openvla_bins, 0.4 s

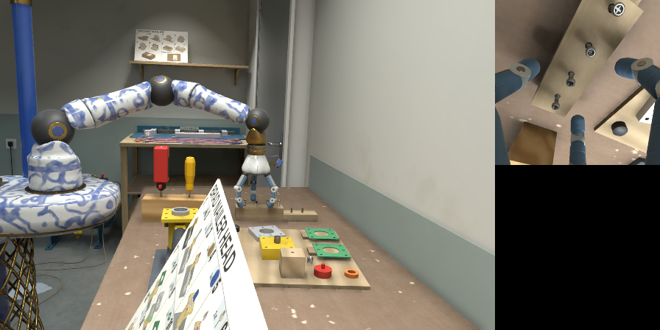R 22 113 1265, -3 99 16, 7 16 -98, 85, tips 0 -51 147, 44 25 146, -44 26 147. Base. Camera 400, 3 -98 -18

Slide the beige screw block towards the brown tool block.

127 147 132 128 128 128 154 128 128 128 128 128 128 128 128 128 128 128 128
